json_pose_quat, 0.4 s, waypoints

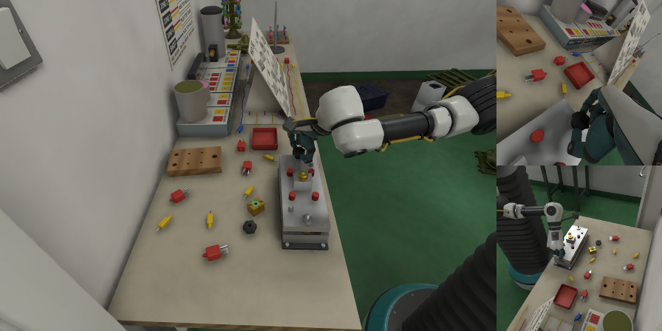R 408 -487 81, 1 1 -100, 3 -100 -1, 15, tips 17 26 106, 17 68 107, 6 45 63, -10 42 56, -22 42 51. Base. Camera 701 2 550, -21 -71 -67, -95 32 -4
{"arm": {"position": [0.408, -0.487, 0.081], "rotation": [0.005, -1.000, -0.015, -0.004], "gripper": 0.015, "thumb": [0.017, 0.026, 0.106], "index": [0.017, 0.068, 0.107], "middle": [0.006, 0.045, 0.063], "ring": [-0.010, 0.042, 0.056], "little": [-0.022, 0.042, 0.051]}, "base": [0.000, 0.000, 0.000]}

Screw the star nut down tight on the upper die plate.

{"arm": {"position": [0.409, -0.487, 0.082], "rotation": [0.001, -0.955, 0.298, 0.001], "gripper": 0.012, "thumb": [0.017, 0.027, 0.106], "index": [0.017, 0.067, 0.107], "little": [-0.021, 0.041, 0.051]}}
